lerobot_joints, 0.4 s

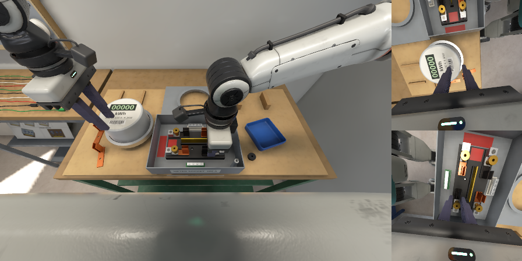R joints 107 22 -108 122 98 -72 6, 322 -51 75, 0 0 -100, 100 0 0, 24. L joints 105 63 -91 121 102 -97 -31, 374 266 164, 0 0 -100, -100 0 0, 34. Torso joints 339. Base. Head 0 57. Camera 140 0 474, 54 0 -84, 0 -100 0
{"right_j1.pos": 107.2, "right_j2.pos": 21.6, "right_j3.pos": -108.2, "right_j4.pos": 121.9, "right_j5.pos": 97.7, "right_j6.pos": -72.0, "right_j7.pos": 6.5, "right_grip.pos": 19, "left_j1.pos": 104.9, "left_j2.pos": 63.4, "left_j3.pos": -91.2, "left_j4.pos": 121.4, "left_j5.pos": 101.9, "left_j6.pos": -96.7, "left_j7.pos": -31.4, "left_grip.pos": 26, "t1.pos": 338.5, "forward.pos": 0.0, "left.pos": 0.0, "turn_left.pos": 0.0, "pan.pos": -0.1, "tilt.pos": 57.4}

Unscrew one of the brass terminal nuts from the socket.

{"right_j1.pos": 107.4, "right_j2.pos": 28.6, "right_j3.pos": -109.3, "right_j4.pos": 124.7, "right_j5.pos": 96.8, "right_j6.pos": -72.7, "right_j7.pos": 2.4, "right_grip.pos": 19, "left_j1.pos": 104.9, "left_j2.pos": 63.4, "left_j3.pos": -91.3, "left_j4.pos": 121.2, "left_j5.pos": 101.9, "left_j6.pos": -96.7, "left_j7.pos": -31.5, "left_grip.pos": 26, "t1.pos": 338.5, "forward.pos": -0.1, "left.pos": 0.0, "turn_left.pos": 0.0, "pan.pos": -0.1, "tilt.pos": 57.3}
